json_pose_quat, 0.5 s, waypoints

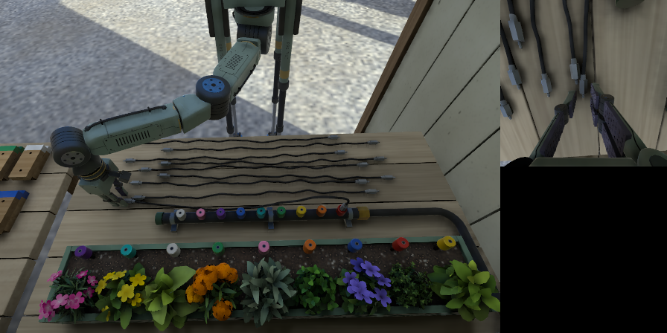R 768 -419 34, 0 0 -100, 100 -10 0, 24. Base. Camera 1123 -18 716, -56 -1 -83, 1 100 -2
{"arm": {"position": [0.768, -0.419, 0.034], "rotation": [0.002, -0.740, -0.672, 0.000], "gripper": 0.024}, "base": [0.000, 0.000, 0.000]}

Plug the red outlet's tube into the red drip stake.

{"arm": {"position": [0.786, -0.420, 0.027], "rotation": [0.000, -0.740, -0.672, 0.000]}}
